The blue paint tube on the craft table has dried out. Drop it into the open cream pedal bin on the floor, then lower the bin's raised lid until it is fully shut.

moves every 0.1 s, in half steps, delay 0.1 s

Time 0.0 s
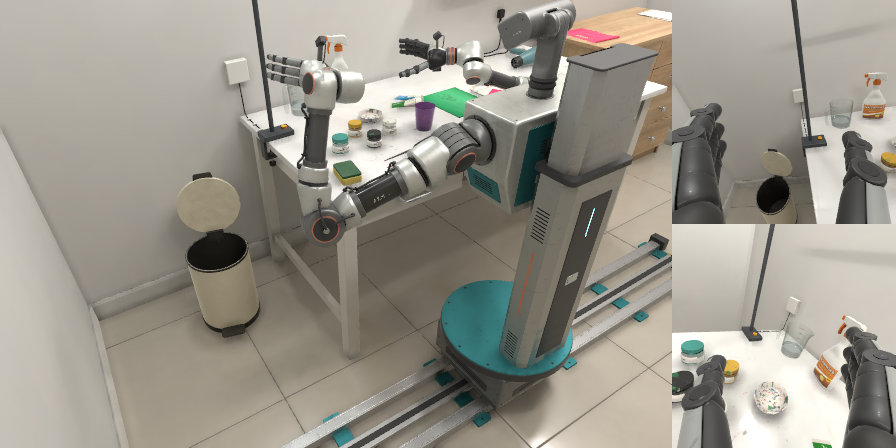C536 R556637678401507514510463592126t500425645i523574647m500574647r477574647e688674671 L471605572446507584582527551126t500576645i523426647m500426647r477426647e485677493

hold
Ri500503499r500503499
Ri500511495r500511495
Ri500517491r500517491
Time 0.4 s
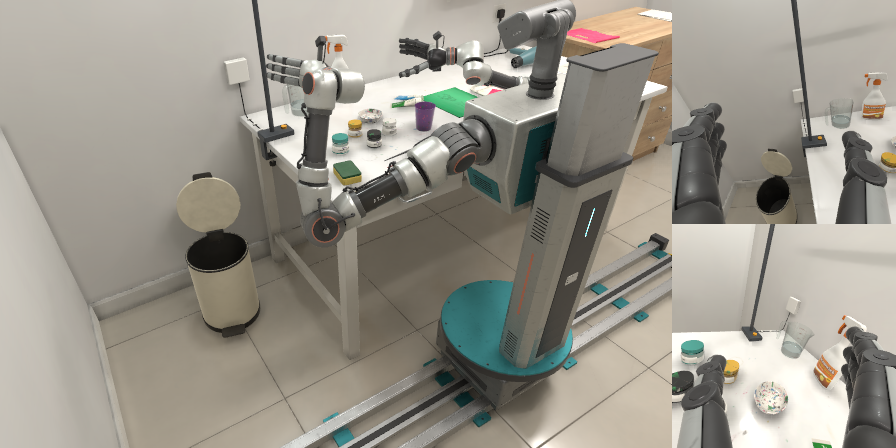C536 R556637678401507514510463592126t500425645i523575646m500574647r477575646e688674671 L471605572446507584582527551126t500576645i523426647m500426647r477426647e485677493

Ri500519489r500519489
Ri500517489r500517489
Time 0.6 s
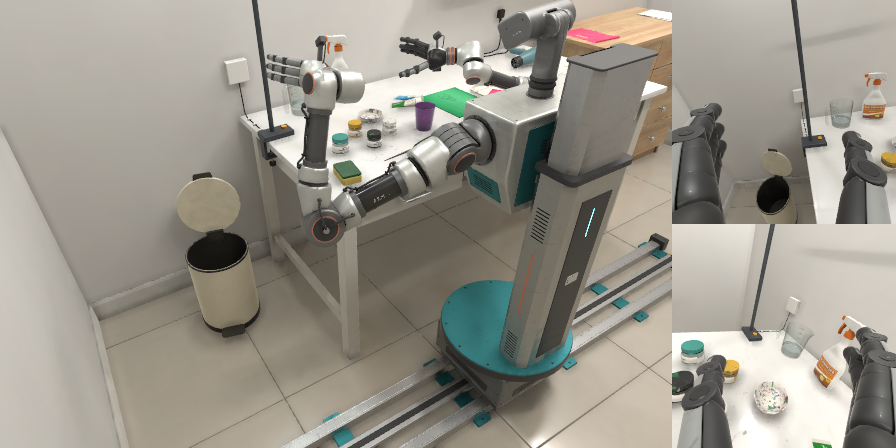C536 R556637678401507514510463592126t500425645i523585641m500574647r477585641e688674671 L471605572446507584582527551126t500576645i523426647m500426647r477426647e485677493

Ri500512491r500512491
Ri500509493r500509493
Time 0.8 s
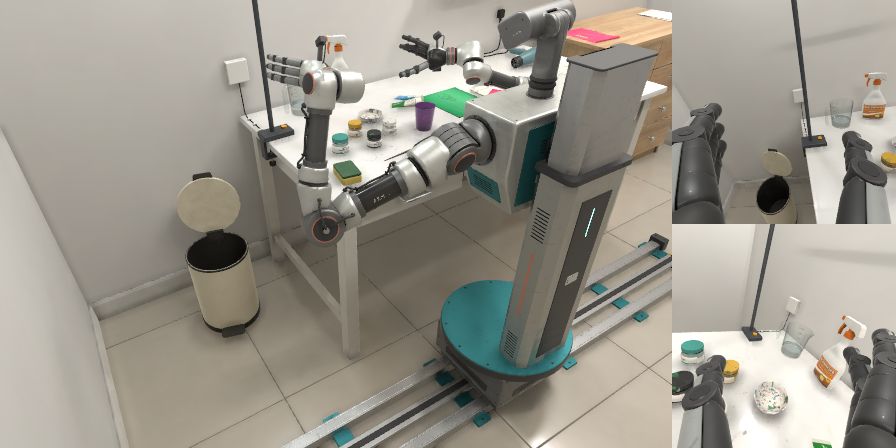C536 R556637678401507514510463592126t500424645i523596635m500574647r477596635e688674671 L471605572446507584582527551126t500576645i523426647m500426647r477426647e485677493

hold
Rt500501500
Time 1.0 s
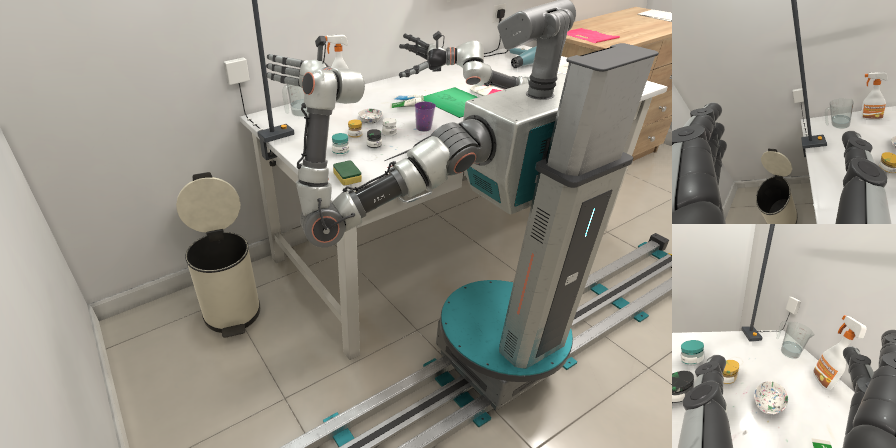C536 R556637678401507514510463592126t500424645i523601630m500574647r477601630e688674671 L471605572446507584582527551126t500576645i523426647m500426647r477426647e485677493

R500502504498500498500t500506500m500494500
R499502512494498496500t500512500m500489500
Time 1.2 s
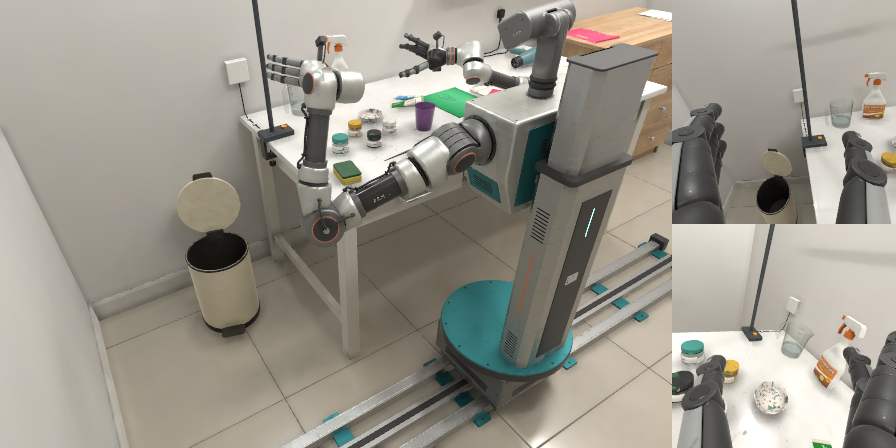C536 R556637678401507514510463592126t500425645i523603629m500574647r477603629e688674671 L471605572446507584582527551126t500576645i523426647m500426647r477426647e485677493

R500506526487496491500t500511500m500489500
R501510540481494487500t500510499m500490499
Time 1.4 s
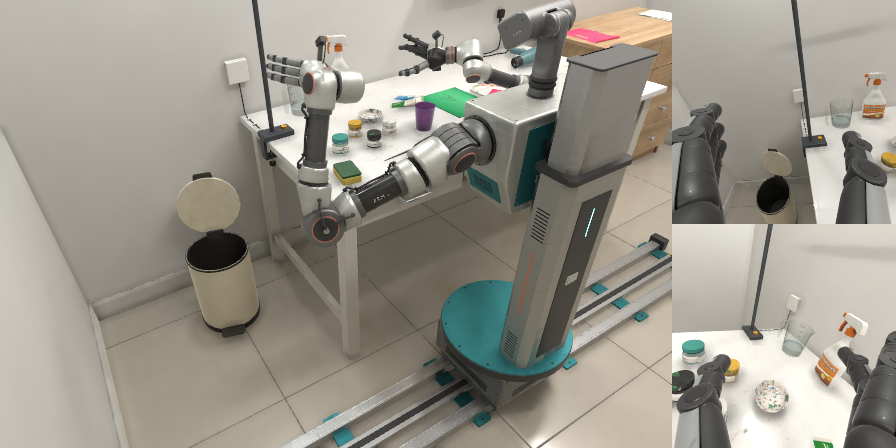C536 R556637680401510512509466594115t500432646i523603629m500565647r477603629e689673672 L471605572446507584582527551126t500576645i523426647m500426647r477426647e485677493

R502514552477494484500t500508499m500489499
R503516562474494478500t500506500m500489500
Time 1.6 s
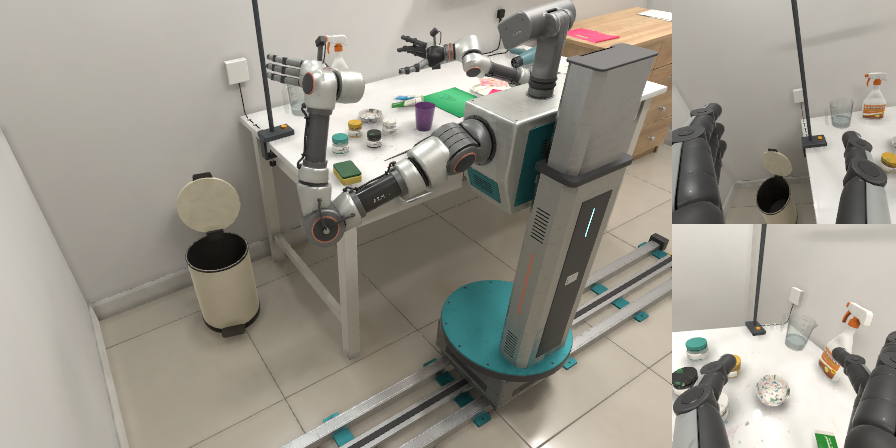C536 R556639685402516509505473596104t500438645i523603629m500560647r477603629e691667673 L471605572446507584582527551126t500576645i523426647m500426647r477426647e485677493

R505518568472496476500t500506500m500488500
R507522570474500474500t500506500m500487500
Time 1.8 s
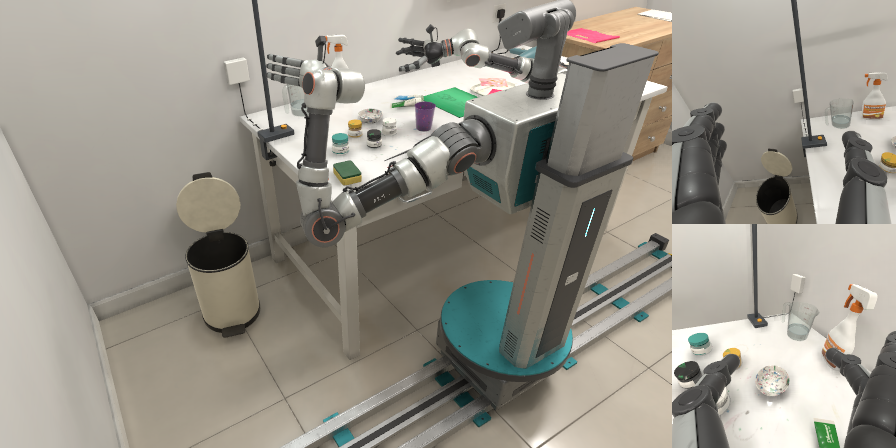C536 R557641692403525505501483599094t500441645i523603629m500553647r477603629e692659675 L471605572445507584582527551126t500576645i523426647m500426647r477426647e485677493

R509528569476504472500t500508500m500488500
R509530569480508471500t500508500m500495500
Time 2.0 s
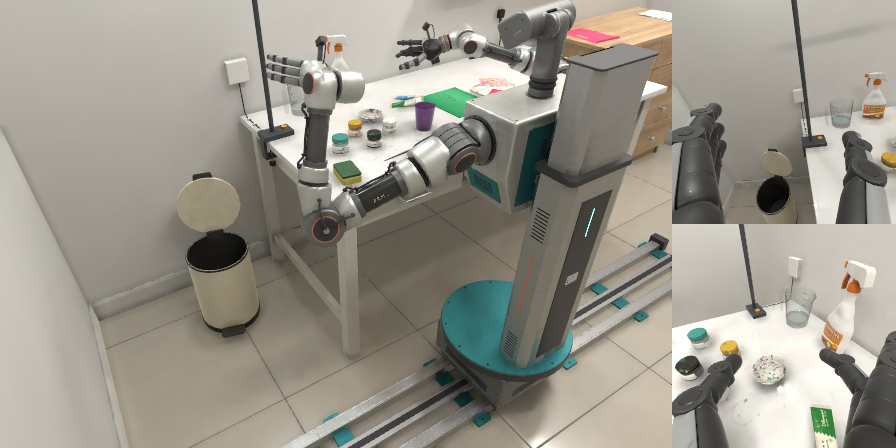C536 R558644700406535502500493600083t500444645i523603629m500545647r477603629e691653676 L471605572445507584582527551126t500576645i523426647m500426647r477426647e485677493

R513532565484514471500t500509500m500495500
R517536563488520471500t500509500e480470502
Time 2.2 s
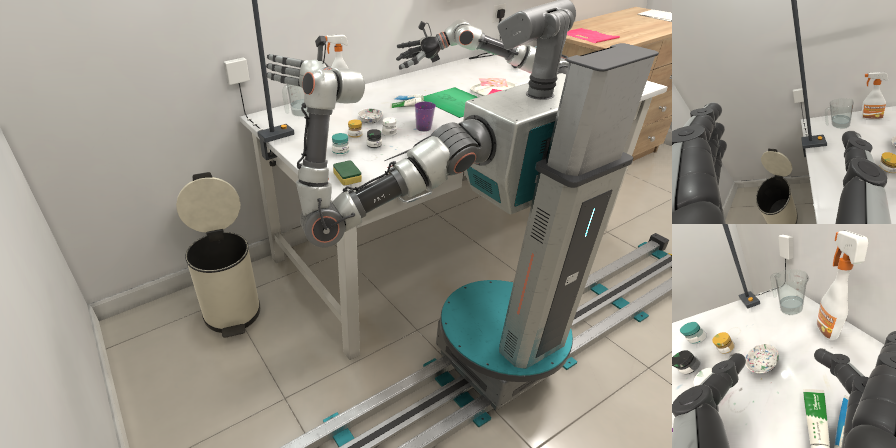C536 R559648708410545503503500600075t500448645i523603629m500541647r477603629e687650676 L471605572445507584582527551126t500576645i523426647m500426647r477426647e485676493

R519538559492524475500t500509500e486474501
R520540553496528478500t500500499e492482501
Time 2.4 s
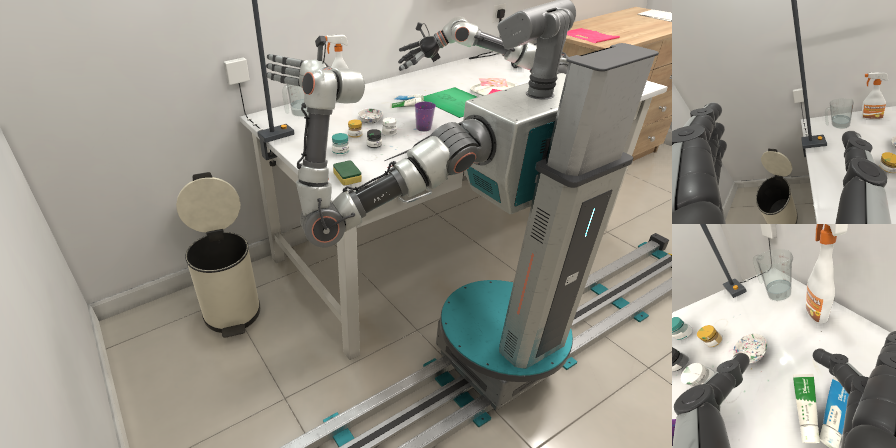C536 R561652715416554507511504599069t500453645i523603629m500539647r477603629e685647676 L471605572445507584582527551126t500576645i523426647m500426647r477426647e485676493

R520540545498532480500t500506500i500498501m500484498r500498501
R519536537501534484500t500501500i500499500m500499500r500499500
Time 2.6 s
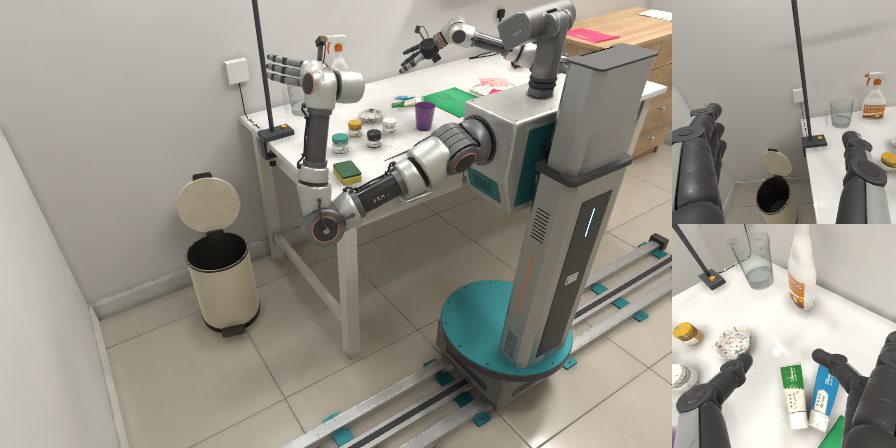C536 R563657721422560515522504597066t500455645i523603629m500539646r477603629e684645677 L471605572446507584582527551126t500576645i523426647m500426647r477426647e485677493

R518536531505536488500t500505500i500500499r500500499
R520534525507536491500t500505500i500501499m500499500r500501499
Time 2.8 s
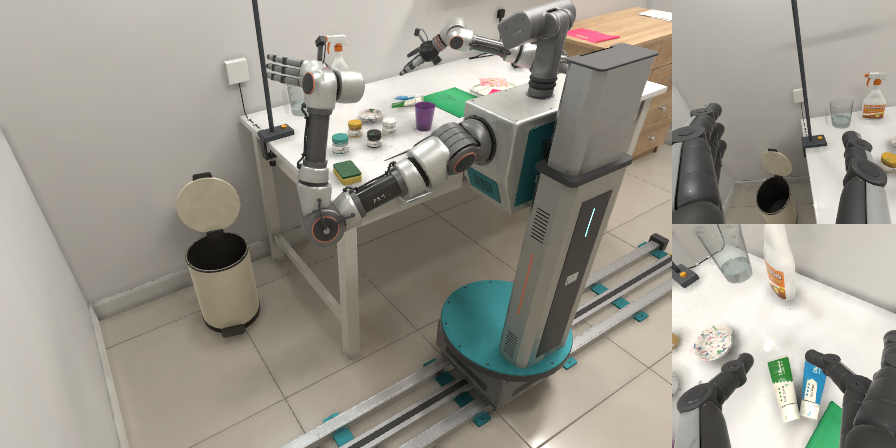C536 R566661725428565526535502593058t500457645i523601630m500532646r477601630e684644677 L471605572446507584582527551126t500576645i523426647m500426647r477426647e485677493

R520534521506536494500t500503500m500504500
R520534519506536496500t500502500
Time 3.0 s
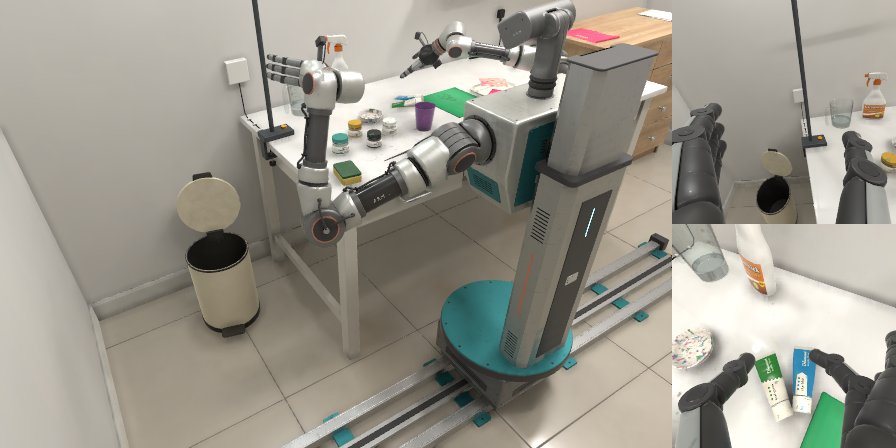C536 R568665728435566537548498588057t500459645i523602629m500534646r477602629e684645677 L471605572446507584582527551126t500576645i523426647m500426647r477426647e485677493

R517530515508534497500i500501500r500501500
R515528511508530497500
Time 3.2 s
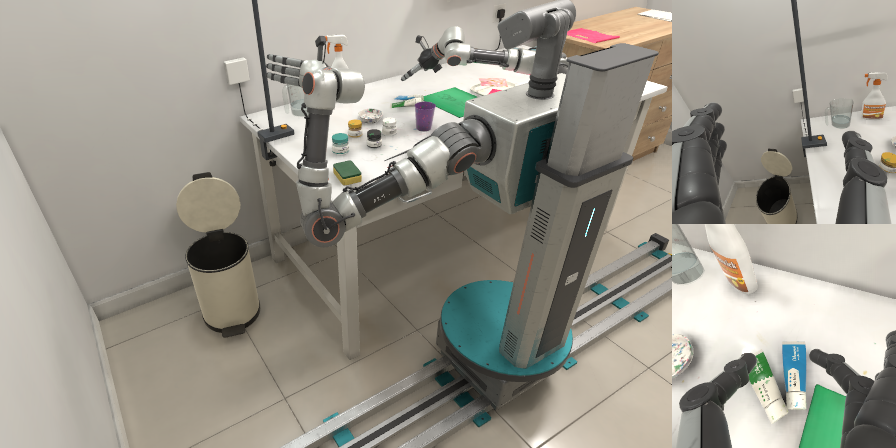C536 R570668730441566547560496580059t500460645i523602629m500537646r477602629e684648676 L471605572446507584582527551126t500576645i523426647m500426647r477426647e485677493

R511520509506524498500
R506514506504516500500
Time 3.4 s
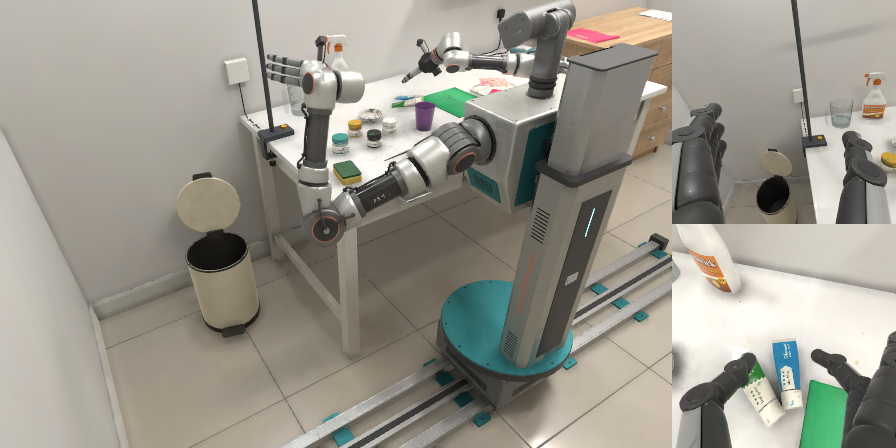C536 R572671731447565555568493573060t500460645i523603629m500538646r477603629e684650676 L471605572446507584582527551126t500576645i523426647m500426647r477426647e485677493

R504508502502510500500
R502502500500504500500
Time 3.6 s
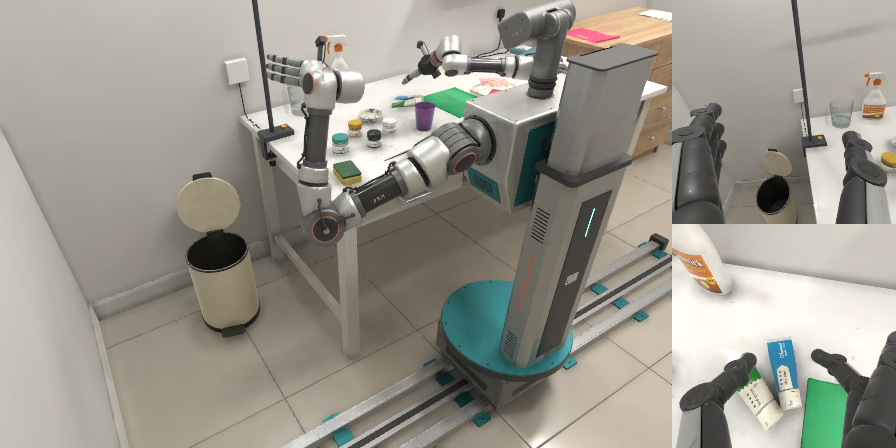C536 R573672732450564558572492569060t500460645i523603629m500538646r477603629e683651676 L471605572446507584582527551126t500576645i523426647m500426647r477426647e485677493

R500500500
hold
hold
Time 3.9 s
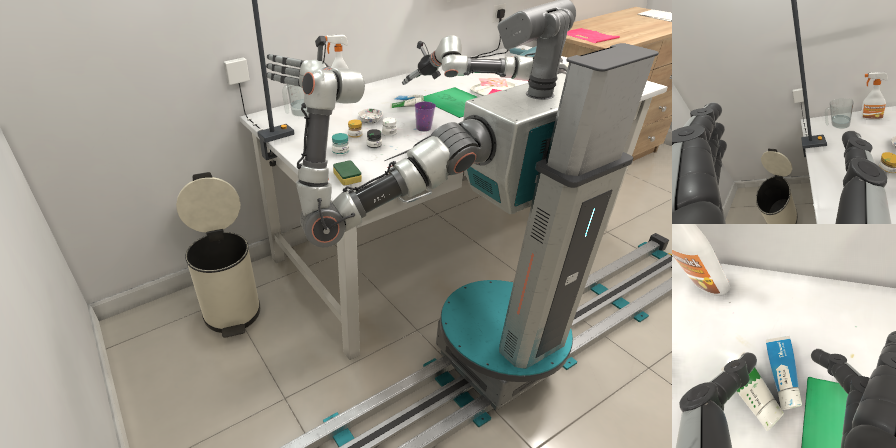C536 R573672732451564559572492569060t500460645i523603629m500538646r477603629e683652676 L471605572446507584582527551126t500576645i523426647m500426647r477426647e485677493

R498508502e502496500
R494518506500498500500
R489532511500496500500
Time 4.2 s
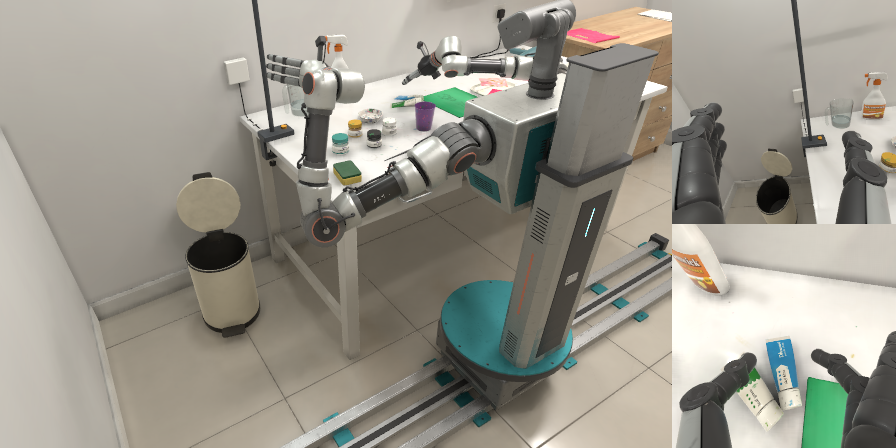C536 R573673732451564559572492569060t500460645i523603629m500538646r477603629e683651676 L471605572446507584582527551126t500576645i523426647m500426647r477426647e485677493

R485550515500496500500
R485558515500496500500
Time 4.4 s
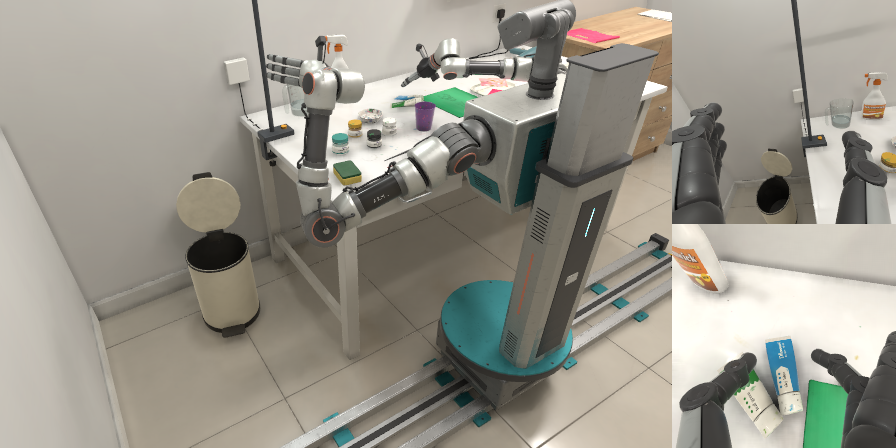C536 R571676733450564558571492570060t500460645i523603629m500538646r477603629e682653676 L471605572446507584582527551126t500576645i523426647m500426647r477426647e484676493

R487556513
R493548509e494520496
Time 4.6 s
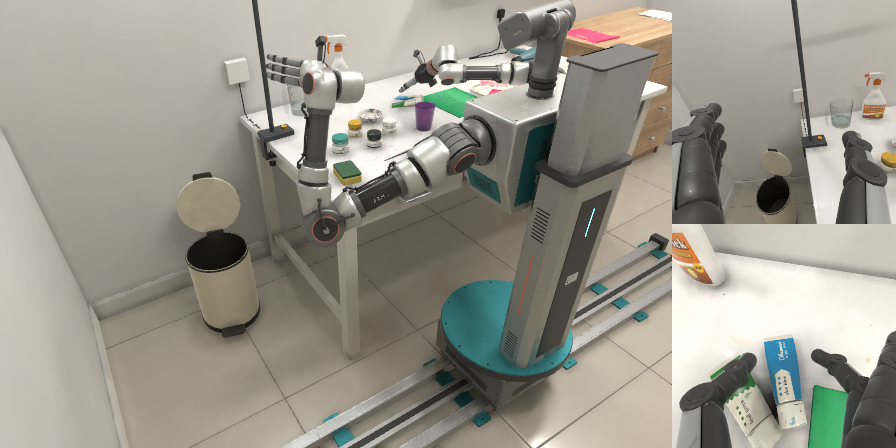C536 R570683735449565557570492571060t500460645i523603629m500538646r477603629e680656676 L471605572446507584582527551126t500576645i523426647m500426647r477426647e484676493

R496538504
R498528500
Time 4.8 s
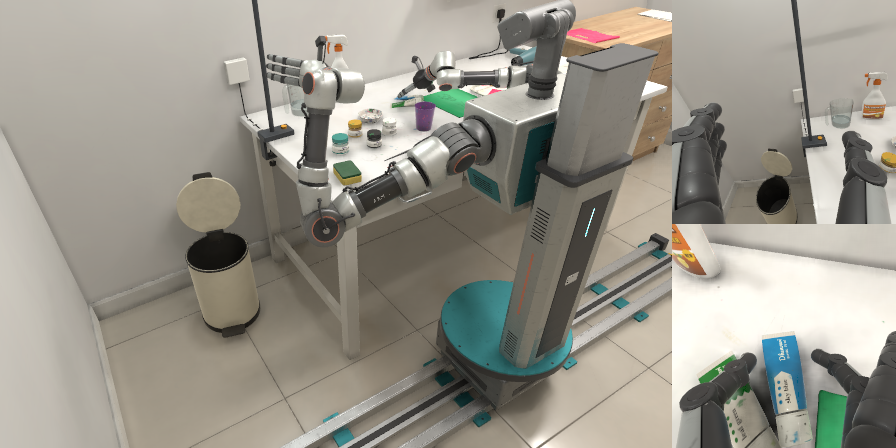C536 R569688736449565557570492571060t500460645i523603629m500538646r477603629e679659675 L471605572446507584582527551126t500576645i523426647m500426647r477426647e484676493

R500516500
R500506500
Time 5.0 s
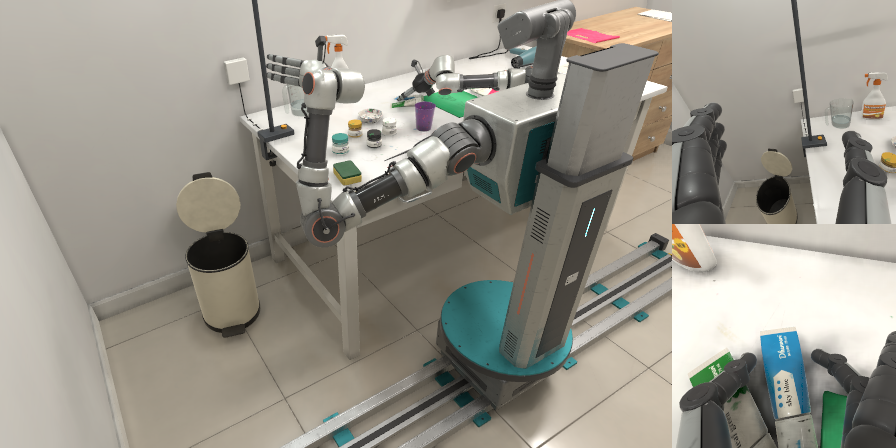C536 R569692736449565557570492571060t500460645i523603629m500538646r477603629e679661675 L471605572446507584582527551126t500576645i523426647m500426647r477426647e484676493

hold
R500502500
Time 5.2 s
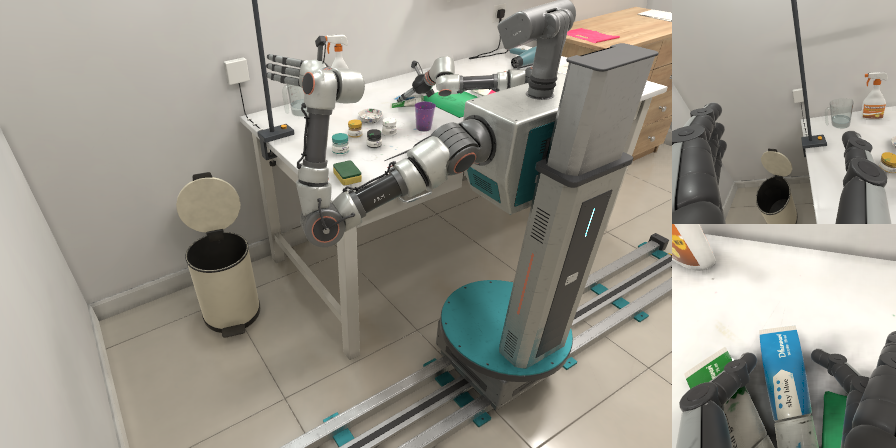C536 R569692736449564557570492571060t500460645i523603629m500538646r477603629e679661675 L471605572446507584582527551126t500576645i523426647m500426647r477426647e485676493

hold
Rt500501500m500500501
R504502500t500505500m500495500
R512502499m500495500
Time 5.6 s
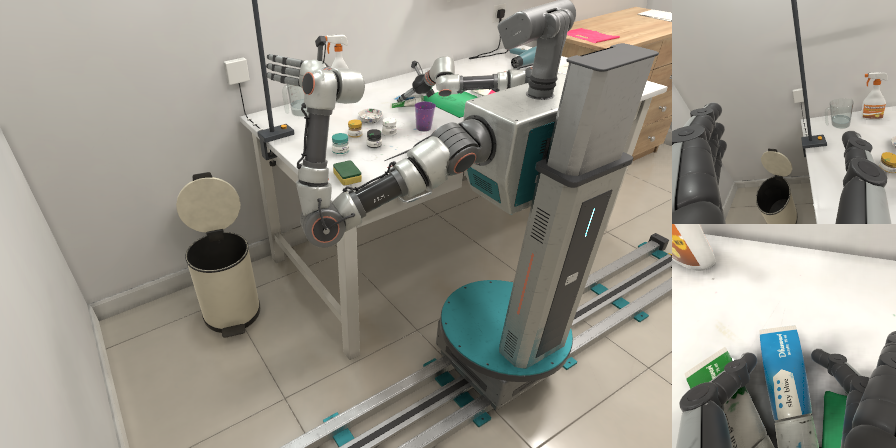C536 R569693736449564557570493571060t500460645i523603629m500538647r477603629e679661675 L471605572446507584582527551126t500576645i523426647m500426647r477426647e485677493

R524504496t500505500m500495500
R532504494t500505500m500495500
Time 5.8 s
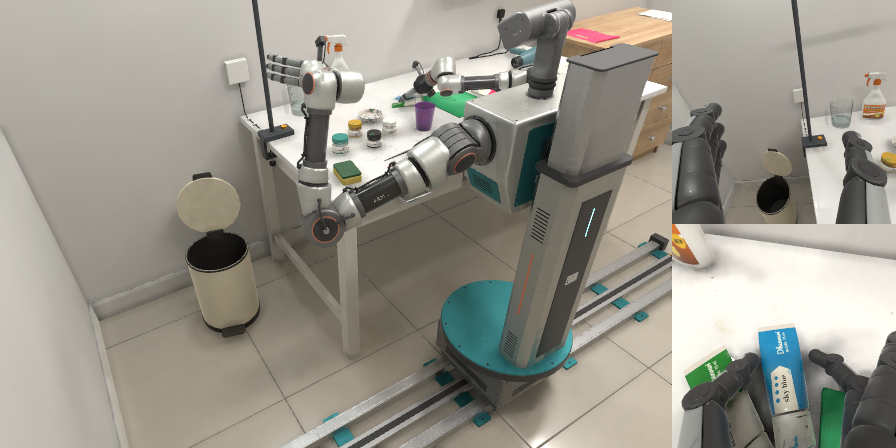C536 R570693736449564557570492571053t500463645i523603629m500534646r477603629e680661675 L471605572446507584582527551126t500576645i523426647m500426647r477426647e485677493

R531504490t500505500m500495500
R527504488t500505500m500495500
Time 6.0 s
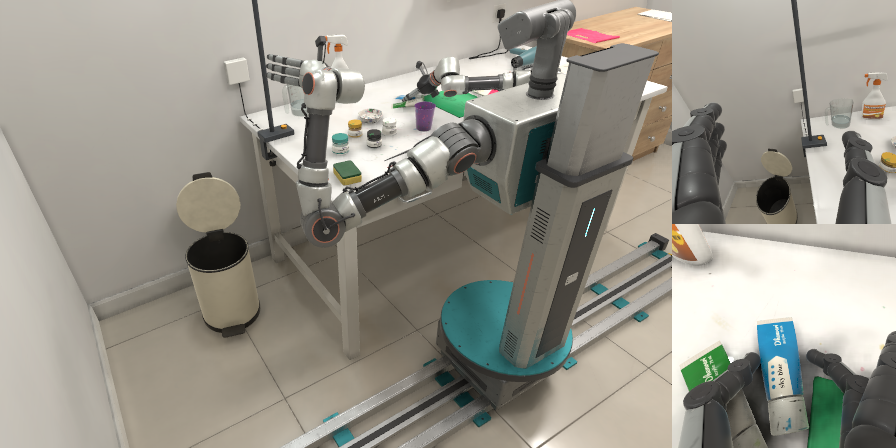C536 R574693735449564557570493571049t500465645i523603629m500532647r477603629e684662675 L471605572446507584582527551126t500576645i523426647m500426647r477426647e484677493

R517504493t500505500m500495500
R508502497t500505500m500495500
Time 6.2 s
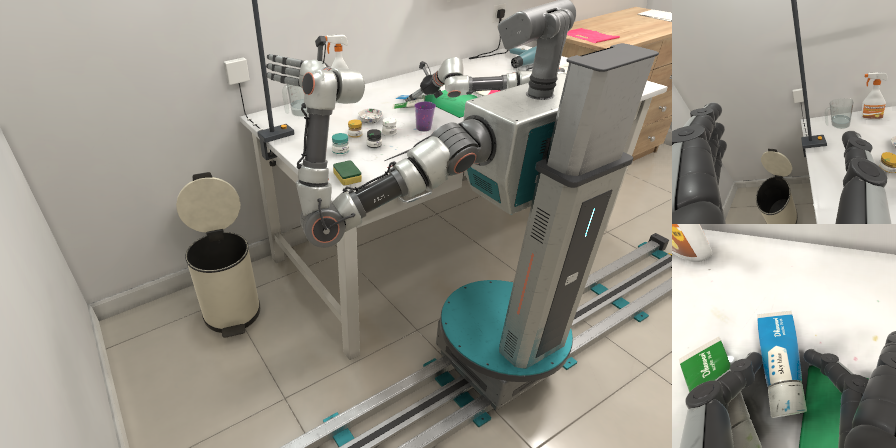C536 R576693734449564557570493571044t500467645i523603629m500529647r477603629e687662675 L471605572446507584582527551126t500576645i523426647m500426647r477426647e485677493

Rt500506500m500495500
Rt500506500m500495500
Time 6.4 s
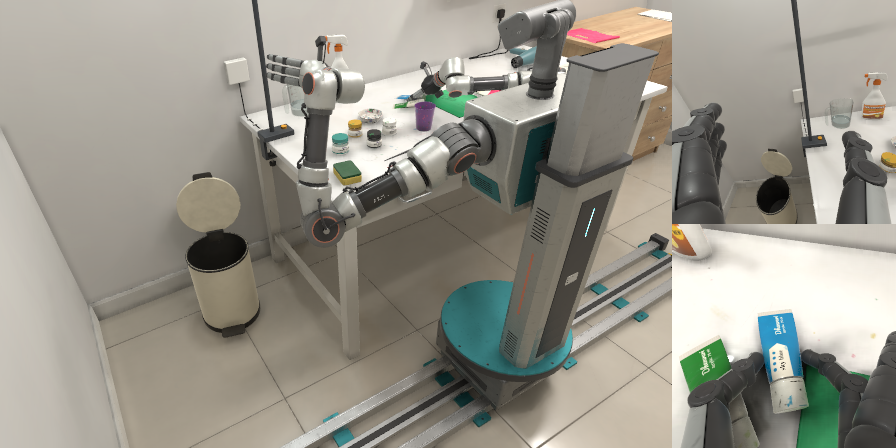C536 R577693733449564557570493571039t500469645i523603629m500526647r477603629e688662675 L471605572446507584582527551126t500576645i523426647m500426647r477426647e484677493

Rt500501500m500499500
Rt500508498i500498501m500488497r500498501
Rt500515495i500495504m500477492r500495504
Rt500520493i500494505m500471488r500494505
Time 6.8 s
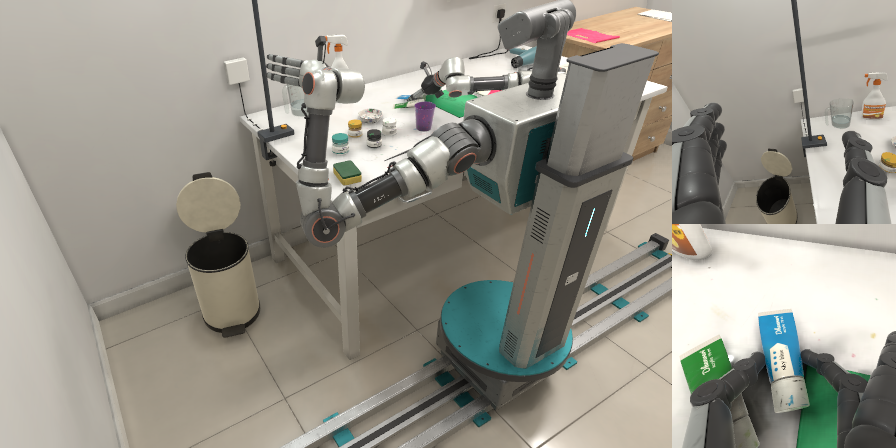C536 R577693733449564557570493571036t500471645i523602629m500525647r477602629e688662675 L471605572446507584582527551126t500576645i523426647m500426647r477426647e484677493

Rt500520493i500494505r500494505
R500498502t500521493i500494505m500473488r500494505
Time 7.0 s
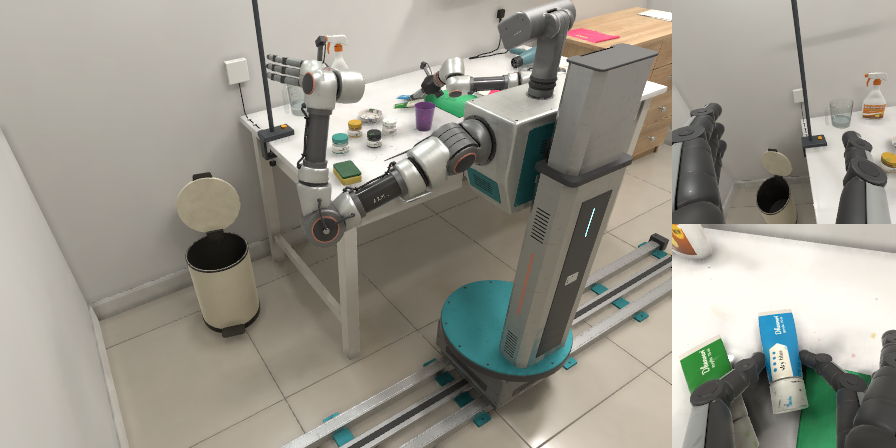C536 R577693733449564557570493571032t500472645i523599632m500522646r477599632e688662675 L471605572446507584582527551126t500576645i523426647m500426647r477426647e484677493

R500492502i500494505m500474489r500494505
R502474498i500493505r500494505e504480504
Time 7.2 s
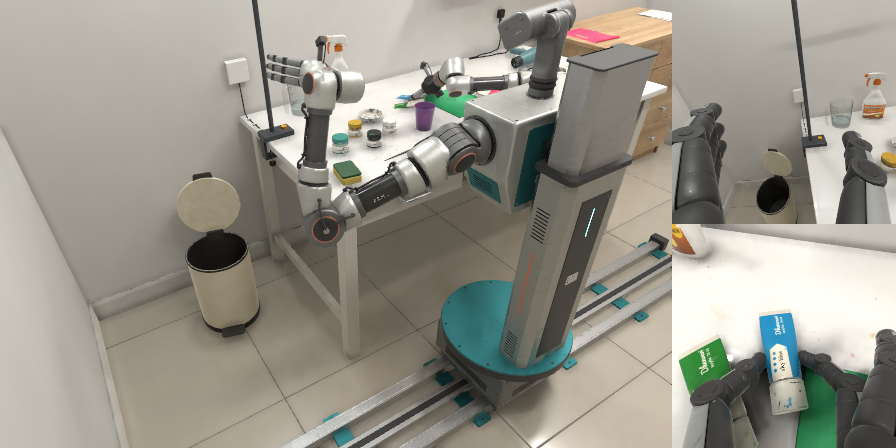C536 R577693733449565557570492571030t500473644i523595635m500521646r477597634e688662675 L471605572446507584582527551126t500576645i523426647m500426647r477426647e484677493

R504454496502498500500t500516495i500493504m500478492r500493505e506468506
R511434491506498496500t500514496i500496503m500480493
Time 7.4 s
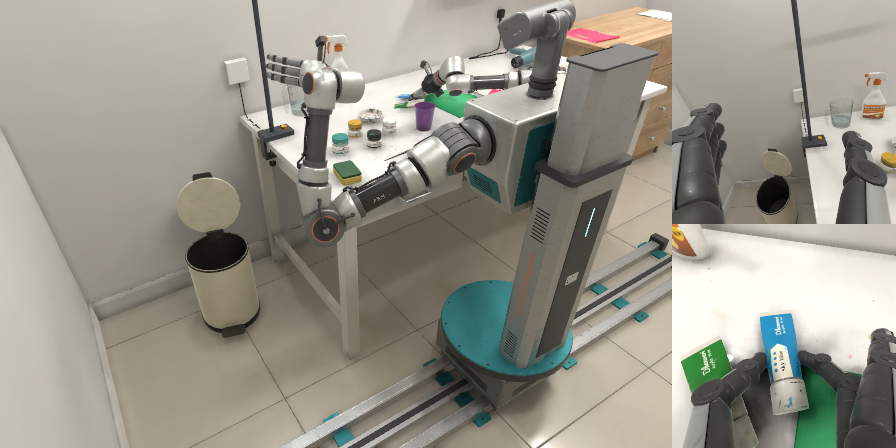C536 R577690733449564557570492571030t500474644i523592638m500521646r477594637e688660675 L471605572446507584582527551126t500576645i523426647m500426647r477426647e484676493

R519420484507498491500t500512497i500495503m500483495
R528414476511498487500t500514496i500495503m500480493r500497502
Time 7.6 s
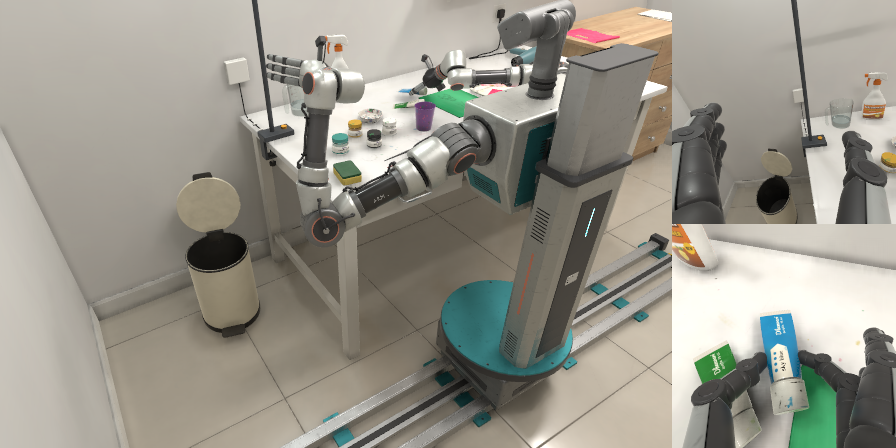C536 R578683732450564558569490571030t500474644i523588640m500522646r477590639e690656675 L471605572446507584582527551126t500576645i523426647m500426647r477426647e484676493

R538414469515498483500t500516495i500498501m500477491r500497502e522446502
R547422462515498481500t500518494i500498501m500474489e530446500
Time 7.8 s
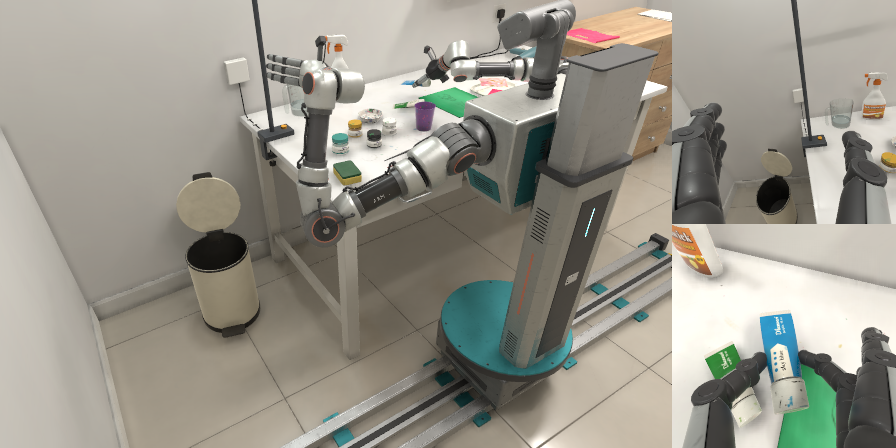C536 R582674730452564560568484571031t500474645i523586642m500522646r477588640e692652676 L471605572446507584582527551126t500576645i523426647m500426647r477426647e484676493

R553430456515498483500t500519494i500498501m500473489e538454493
R557440453513498485500
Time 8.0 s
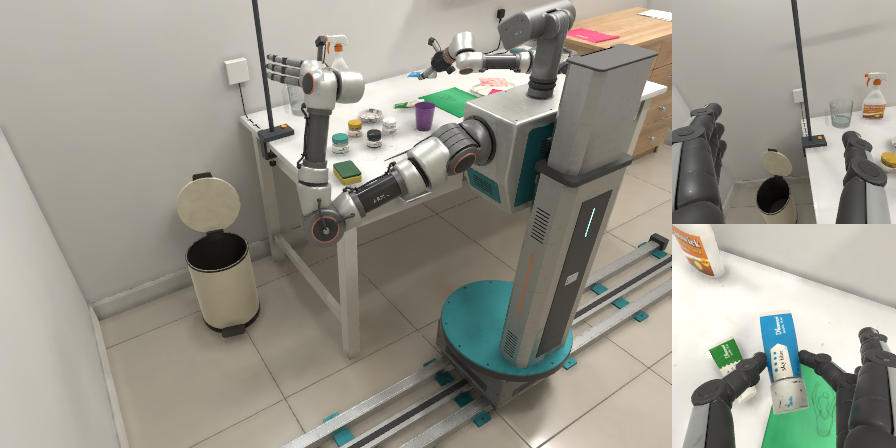C536 R587665726456563564566474571030t500474645i523585642m500522646r477587642e695646676 L471605572446507584582527551126t500576645i523426647m500426647r477426647e484676493

R555452456511498485500
R545464464509498487500
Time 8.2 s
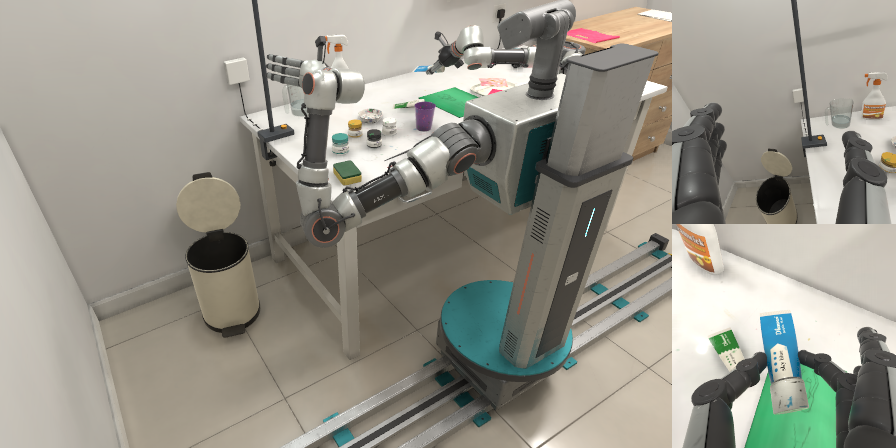C536 R593658721459562567564467570030t500474645i523583643m500522646r477586642e700642675 L471605572446507584582527551126t500576645i523426647m500426647r477426647e484677493

R530480476505498492500
R515490489502500496500
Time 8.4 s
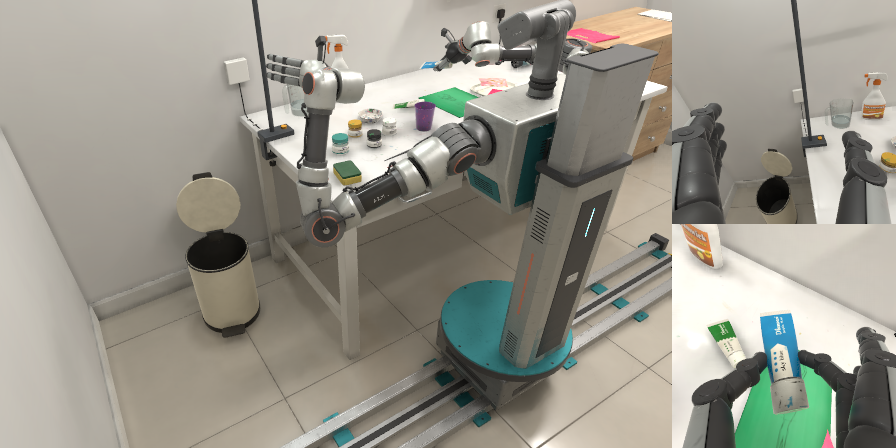C536 R599654716461561569561461569030t500474645i523583643m500522646r477586642e704639674 L471605572446507584582527551126t500576645i523426647m500426647r477426647e484677493

R506496498
hold
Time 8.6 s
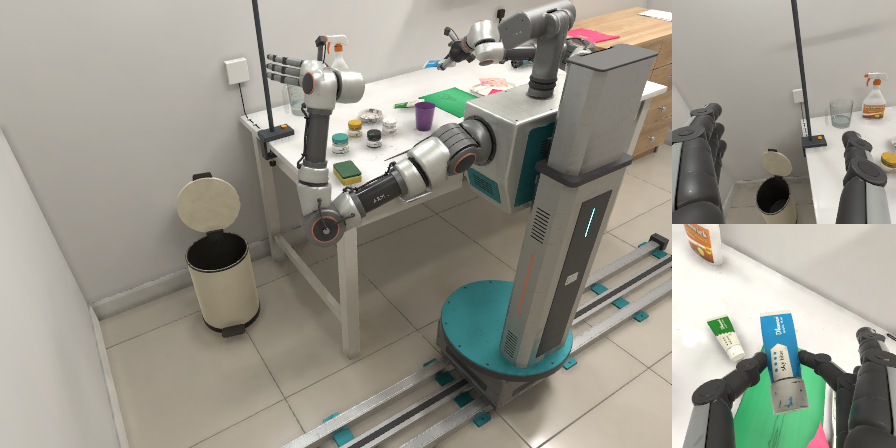C536 R600652715462561570561460568030t500474645i523583643m500522646r477586642e705639674 L471605572446507584582527551126t500576645i523426647m500426647r477426647e484676493

hold
hold
B500503505
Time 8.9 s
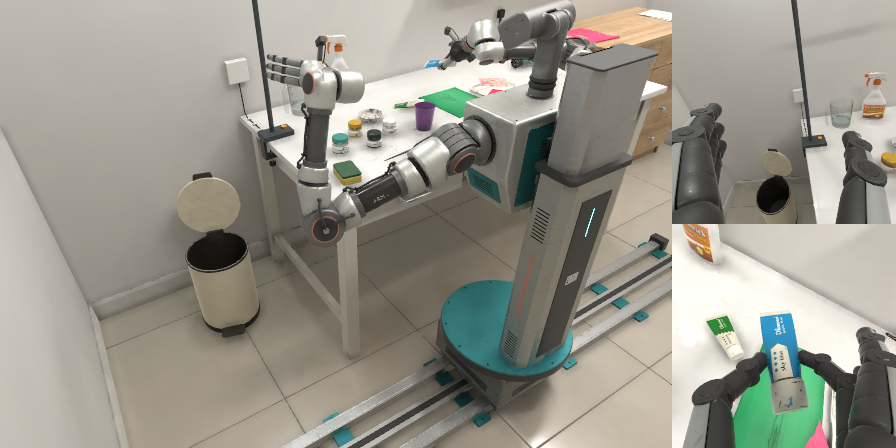C536 R601652715462561570561460568030t500474645i523583643m500522646r477586642e705639673 L471605572446507584582527551126t500576645i523426647m500426647r477426647e484676493

B500507512
B500512520
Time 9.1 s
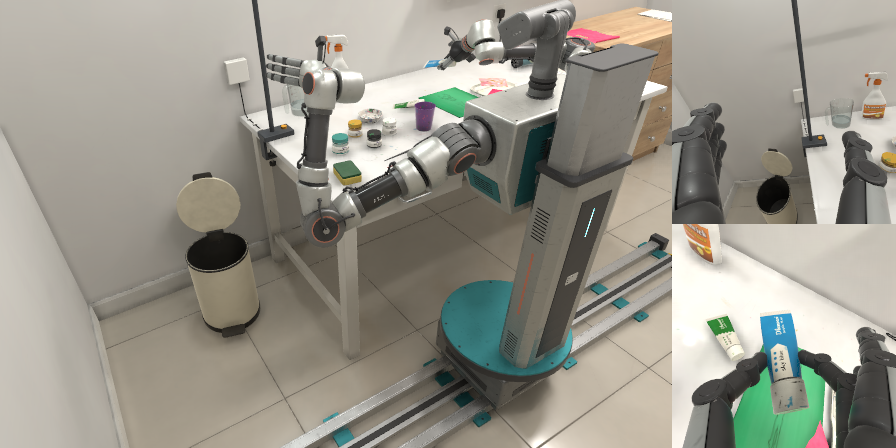C536 R600652715462561569560460569030t500474645i523583643m500522646r477586642e704639674 L470605571445507583581527551126t500576645i523426647m500426647r477426647e484676492

B500517528
B500523535
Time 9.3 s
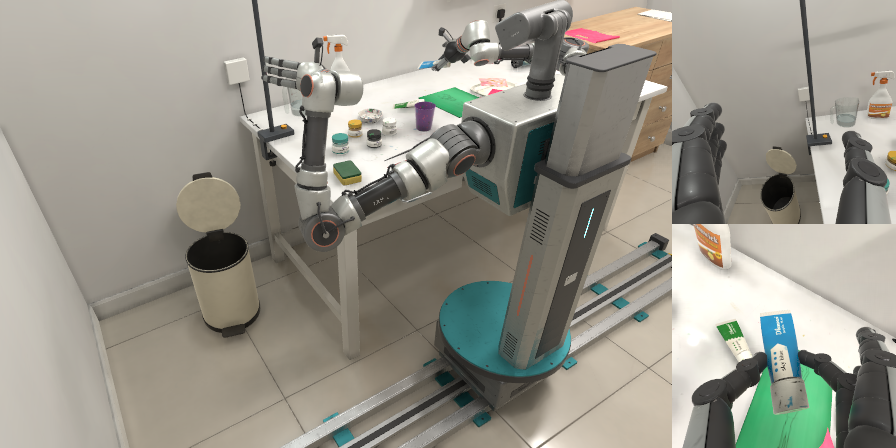C536 R592652713460561568558460571030t500474645i523583643m500522646r477586642e698639674 L467605565443507582580527554126t500576645i523426647m500426647r477426647e484676486

R498500498502500500500 B501527542
B503532549
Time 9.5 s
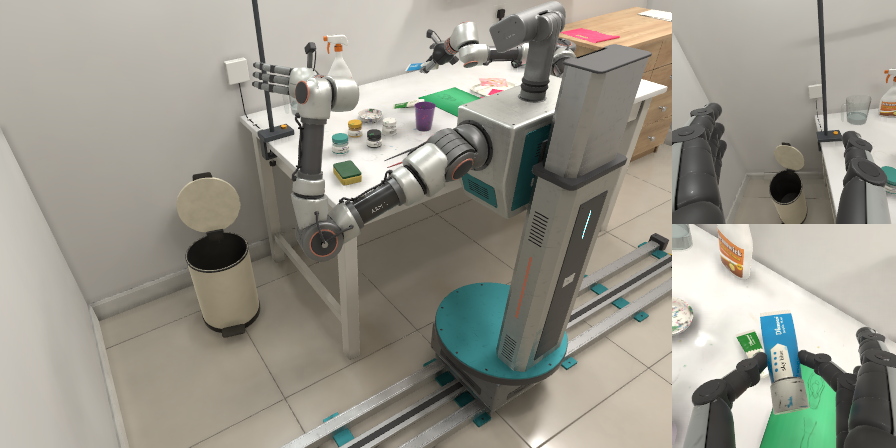C536 R579652708456561566555460574030t500474645i523583643m500522646r477586642e686639675 L462605554438507578577527558126t500576645i523426647m500426647r477426647e482676476

B504536555
B505541560
